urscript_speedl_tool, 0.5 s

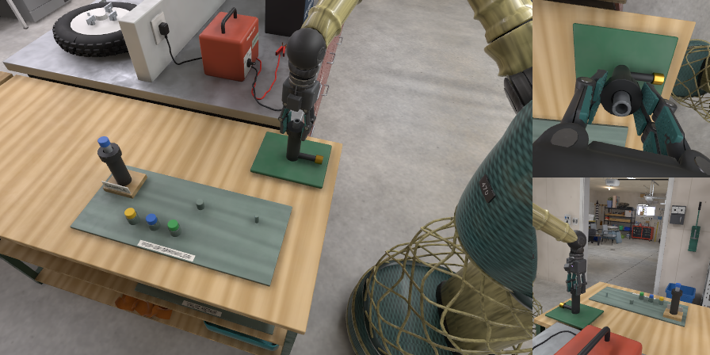R 93 595 665, -1 100 0, 90 0 -44, 49. Camera 734, 1 78 63, 100 -2 0

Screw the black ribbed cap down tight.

speedl(in_tool([0.002, 0.001, 0.000, 0.00, -0.02, 0.00]), a=5)
rq_move(103)
